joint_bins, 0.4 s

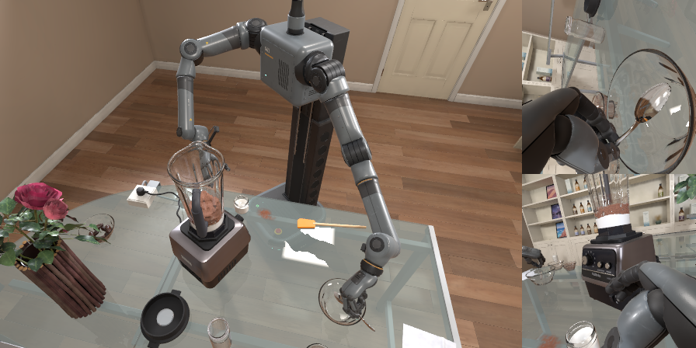R joints 78 34 -115 78 -131 -30 -95, 456 98 146, -38 68 -63, 74 63 23, 87, tips 17 -5 124, 28 98 125, 6 98 125, -17 98 121. L joints -3 43 47 39 -104 44 64, 365 797 94, 12 57 -82, -97 24 3, 0, tips 16 -40 122, 24 -53 123, 6 -53 124, -14 -43 57. Torso joints 744. Camera 805 926 1035, -39 -59 -71, -84 54 1

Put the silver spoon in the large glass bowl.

128 128 128 128 128 128 128 230 128 128 128 128 128 128 128 128 128 128 128 128 133 127 129 117 132 124 116 0 128 128 128 128 128 128 128 128 128 128 128 128 128
